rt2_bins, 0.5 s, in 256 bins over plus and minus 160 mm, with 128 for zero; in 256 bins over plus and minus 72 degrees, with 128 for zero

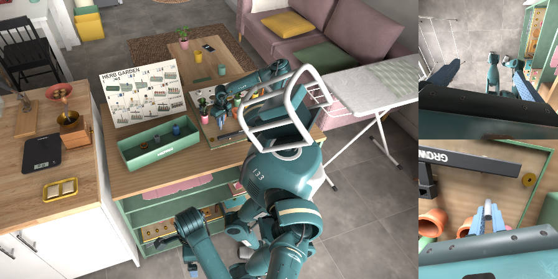R 182 -532 57, 0 1 -100, 79 61 0, 15. L 340 250 295, 0 0 -100, 0 -100 0, 110. Base. Camera 300 579 1174, -3 -66 -75, -100 7 -2

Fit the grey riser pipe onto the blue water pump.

0 129 128 143 128 128 128 255 128 128 128 128 128 128 0 128 128 128
